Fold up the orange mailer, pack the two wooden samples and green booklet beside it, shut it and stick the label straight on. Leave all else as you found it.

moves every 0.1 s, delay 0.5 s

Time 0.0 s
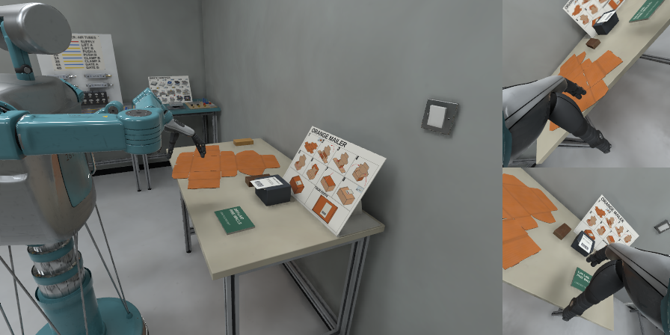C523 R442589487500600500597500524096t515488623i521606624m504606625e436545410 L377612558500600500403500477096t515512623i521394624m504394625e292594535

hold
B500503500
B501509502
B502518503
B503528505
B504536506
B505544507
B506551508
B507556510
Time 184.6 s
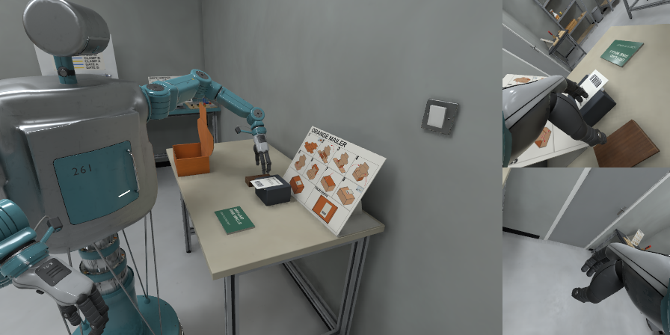C523 R429612336508600498593492465038t515520625i521573625m504573625e357615370 L511622537502600499469501595081t515501624i522406626m504406625e445538553

hold
L500500500
hold
L500506500t500494500i499505500m500506500
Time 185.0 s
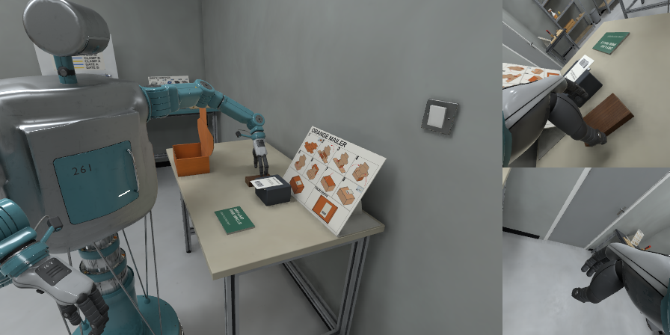C523 R429612336508600498593492465038t515520625i521573625m504573625e357615370 L510630544501600499469501595081t515501624i522406626m504406625e448546552

Re500501500 L499515500t500488500i499511500m500512500e503511498
L499522500t500488500i500511500m500512500e504518497
L499524501t500488500i500511500m500512500e505518496
L499519501t500497500i500501500m500501500e503516497
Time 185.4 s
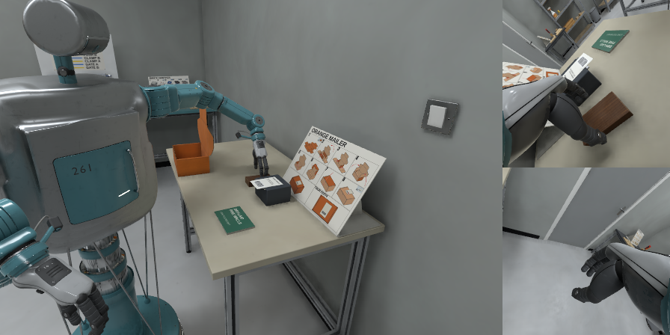C523 R429612336508600497593492465038t515520625i521573625m504573625e357615370 L510630544501600500469500595081t515501624i522406626m504406625e448546552

L499510500t500493500i500503500m500501500
Lt500491500i500504500m500502500
L500500500t501491499i500506499m500504499
Lt501490499i500506499m500505499
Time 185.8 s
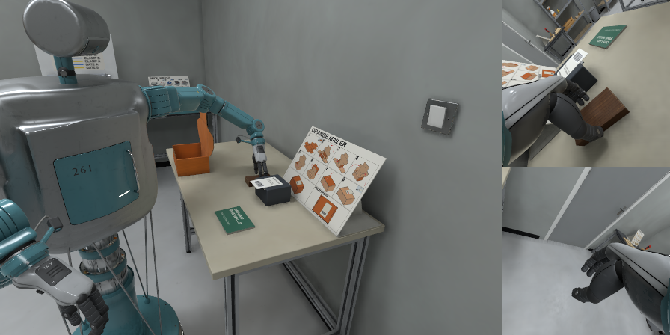C523 R429612336508600498593492465038t515520625i521573625m504573625e357615370 L510639544501600499469501595057t515490624i521418626m504418625e449552551

Lt501488499i500507499m501506499
Lt501487499i500508500
Lt501486499i500509500m500506500
L500500500500500501500t501484498
hold
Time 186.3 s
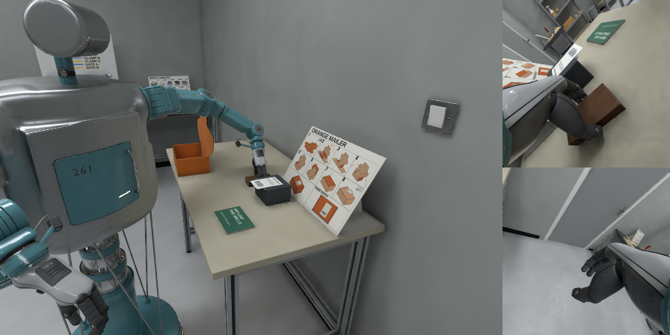C523 R429612336508600497593492465038t515520625i521573625m504573625e358615370 L510640544501600500469500595056t515489624i521418625m504418625e449554550

Lt501482498i499510499m500507499
hold
Lt501480497i499512498m500508498
hold
Lt501478497i500513498m501508498
hold
L499501500t501476496i500514498m501509498
hold
Lt502474495i500515498
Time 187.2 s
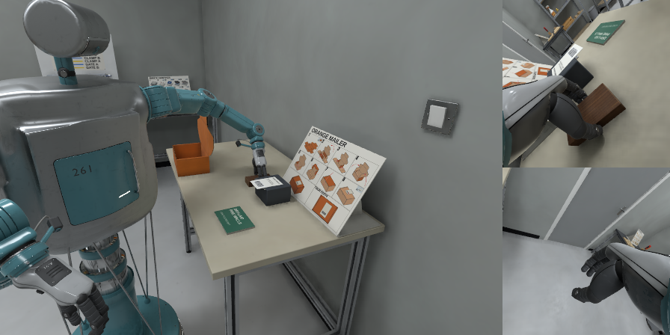C523 R429612336508600497593492465038t515520625i521573625m504573625e357615370 L510640544500600500469500595055t515488624i521419625m504418625e450554550

Lt502473495i500516498m500510498
Lt502472495i499517498
L500499500t502471494m500511498
L500490499t502470494i499518497
L499478496t502469493i500519497e484493506
L497468483499498499500e476488511
Re501501499 L494462470499497499500e472483511
L493462460499497499500e473481509
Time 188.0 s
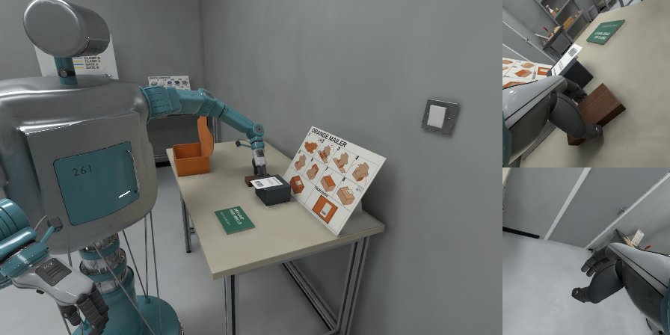C523 R429612336508600498593492465038t515520625i521573625m504573625e357615370 L510640544500600500469500595054t515488624i521419625m504419625e450554550

L493465456498496499500t502471494i499518497e479480506
L492474452498496499500t502472495e485483504
L493481448498497500500t502473495i499517498m500511498e495484501
L494488445498497500500t502474495i499516498m500510498e505483499
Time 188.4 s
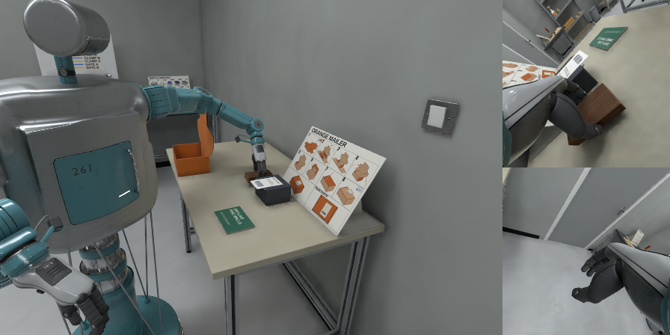C523 R428612336508600498593492465038t515520625i521573625m504573625e358615370 L508629537500600500467501594054t515487624i522419625m504418625e441549554

L494495444498496500500t502475496
L496499443498496500500i500515498
L496502444499496500500
L496503444499497500500i500516498
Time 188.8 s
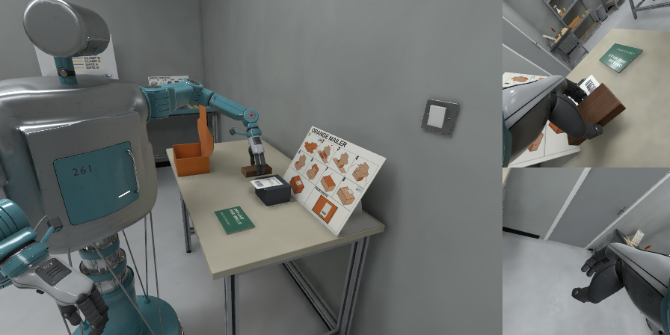C523 R429612336508600497593492465038t515520625i521573625m504573625e357615370 L505617518502600498462502592054t515488624i521419625m504418625e435541556

L496503443499497500500t501473495
L495501442498496501500t501472495i499517498m500511498e535504485
L495500442498496501500t502471494i499518497
L496498443499496500500
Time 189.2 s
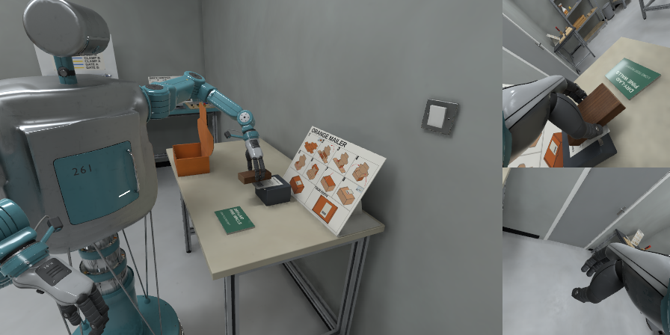C523 R429612336508600497593492465038t515520625i521573625m504573625e357615370 L504616494502600498457503590055t516488624i521419625m504418625e443535553

L495497444499496500500
L495496444499495500500
L493495444499495499500
L491494445499495499500
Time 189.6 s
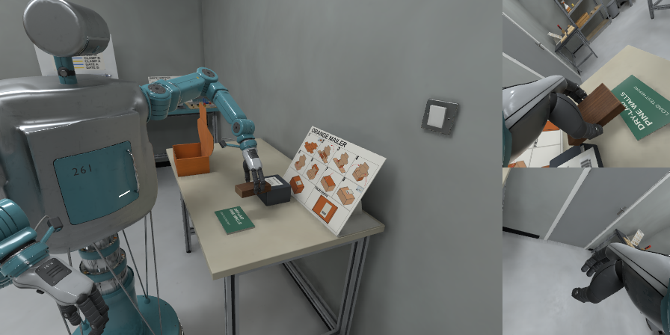C523 R429612336508600497593492465038t515520625i521573625m504573625e357615370 L502617473501600496453504588054t516488624i521419625m504418625e458536547

L488494446498495499500
L486494446498495499500e533516455
L483495448498496498500t501472495
L485495458499496498500
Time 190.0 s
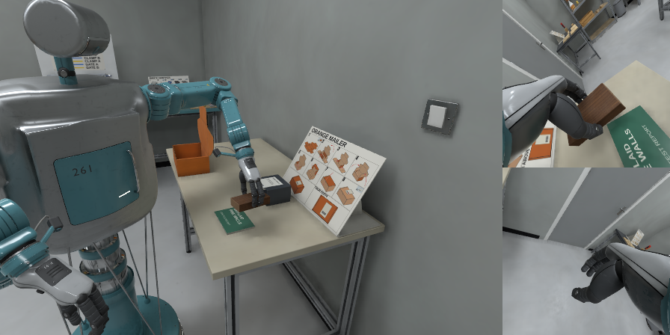C523 R429612336508600497593492465038t515520625i521573625m504573625e357615370 L500616450501600496448504585054t516488624i521419625m504419625e473545537

L488497470499497499500
L494497484i500517498m501510498
hold
hold
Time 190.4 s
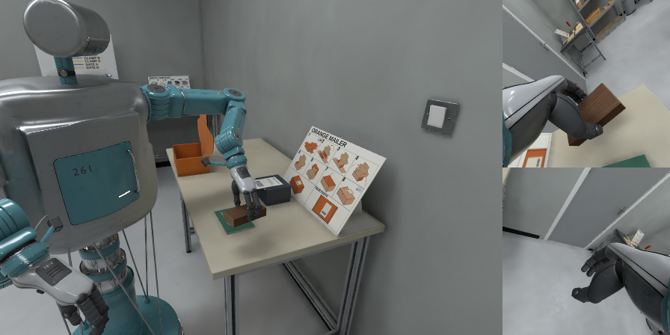C523 R429612336508600497593492465038t515520625i521573625m504573625e357615370 L495613427503600494442507581054t516488624i521419625m504419625e487552518

Lt500473495i500516498
hold
B497499501
B488498503
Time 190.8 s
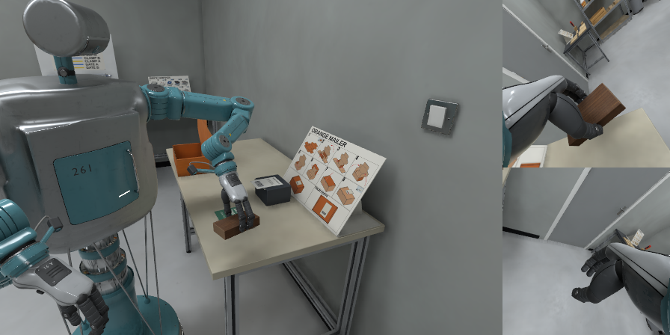C523 R429612336508600497593492465038t515520625i521573625m504573625e357615370 L491612416505600493440509579054t516488624i521419625m504419625e490555509

B475496505
B463493507
B453491510
B445490512
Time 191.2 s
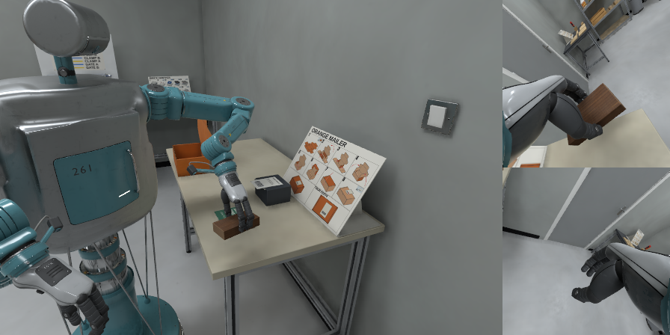C523 R429612336508600498594492466038t515520625i521573625m504573625e357615370 L491612416505600493440509579054t515488624i522419625m504418625e490555510

Lt503473495 B441489513
B439488513
B440488513
B444489512
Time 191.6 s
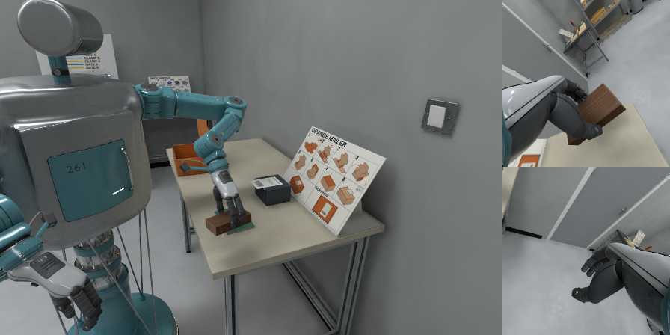C523 R417612344508600498594492468038t515520625i521573625m504573625e345615377 L478612425505600493438509578054t514488624i522419625m504418625e475555519

B451491511
B459493509
B470495506
B482496504
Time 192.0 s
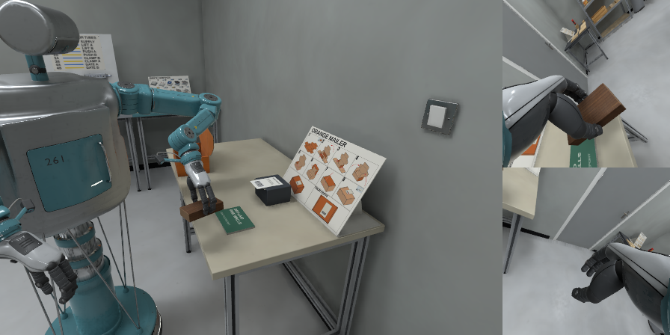C523 R399612357508600498595492471038t515520625i521573625m504573625e323615388 L457612440506600493435509576054t515488624i522419625m504418625e448555536

B493499502
B493505503
B485513506
B473520511
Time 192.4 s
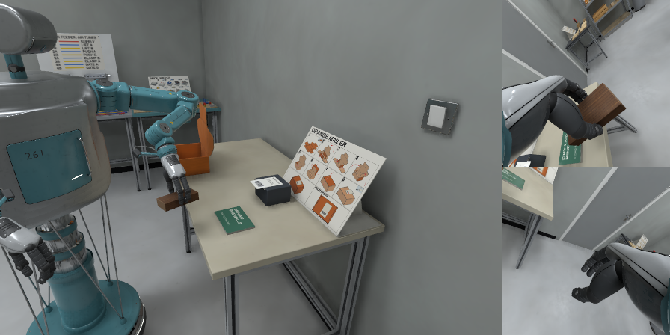C523 R382612368508600498596491474038t515520625i521573625m504573625e308615395 L437612453506600493433509574054t516488624i522419625m504418625e428555546

B463525514
B455530517
B451533519
B449535520
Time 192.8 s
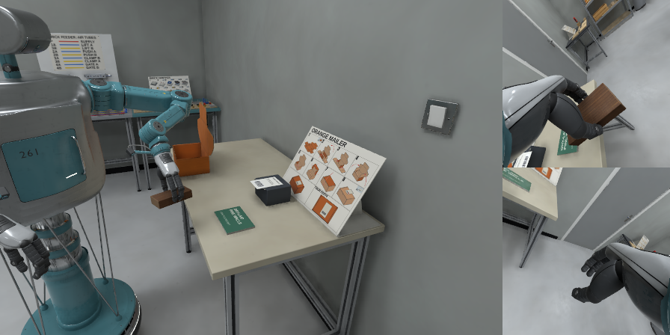C523 R381613372508600499597492475038t515520625i521573625m504573625e306615399 L435612458506600494432508573054t516488624i522419625m504418625e424555552

B449535520
B451533519
B456530517
B463526515
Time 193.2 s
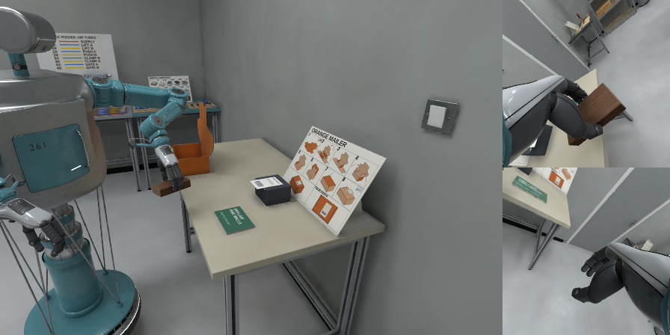C523 R377612393508600499597492479038t515520625i521573625m504573625e301615420 L427612481506600494429509570054t516488624i522419625m504418625e411555578

B472520511
B482513507
B492506503
hold
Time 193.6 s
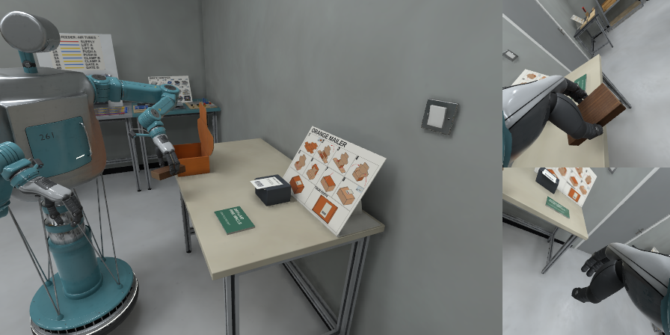C523 R370612425508600499599492486038t515520625i521573625m504573625e293615443 L414612516507600494425509565054t516488624i522419625m504418625e394555607

hold
hold
hold
hold
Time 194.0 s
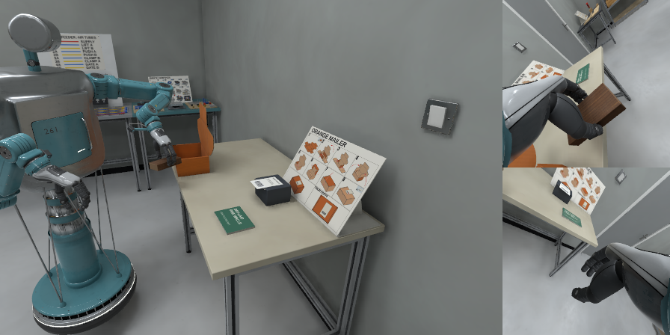C523 R367612436508600499599492488038t515520625i521573625m504573625e289615452 L409612528507600494423509563054t516488624i522419625m504418625e386555619

hold
hold
B494503502
B483509506
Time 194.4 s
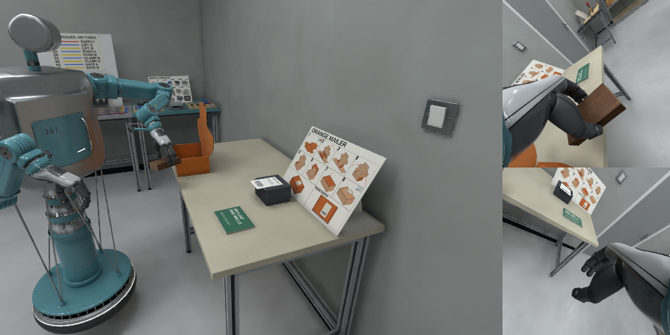C523 R367612436508600499599492488038t515520625i521573625m504573625e290615452 L409612528507600494423509563054t516488624i522419625m504418625e387555619

B475514509
B476513509
B487507505
hold
hold
